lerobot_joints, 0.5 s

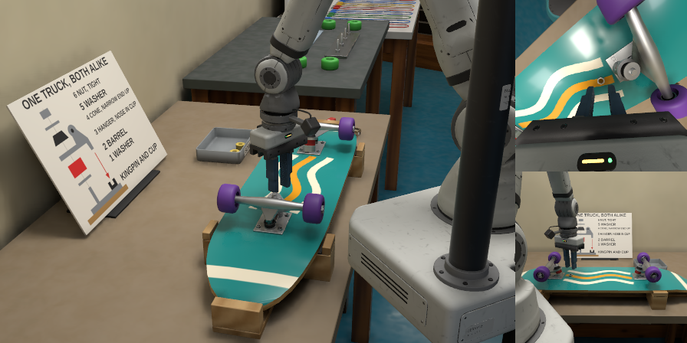R joints -40 21 133 0 25 -160, 347 241 941, 1 0 -100, -35 94 0, 23. Torso joints 553. Base. Camera -651 718 1489, 83 -36 -43, -41 -91 -3
{"j1.pos": -40.0, "j2.pos": 21.2, "j3.pos": 133.4, "j4.pos": 0.0, "j5.pos": 25.0, "j6.pos": -160.2, "grip.pos": 21, "t1.pos": 553.1, "forward.pos": 0.0, "left.pos": 0.0, "turn_left.pos": 0.0}

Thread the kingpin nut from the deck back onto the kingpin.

{"j1.pos": -40.0, "j2.pos": 26.4, "j3.pos": 133.9, "j4.pos": 0.0, "j5.pos": 19.4, "j6.pos": -160.7, "grip.pos": 21, "t1.pos": 553.1, "forward.pos": -0.1, "left.pos": 0.1, "turn_left.pos": 0.0}
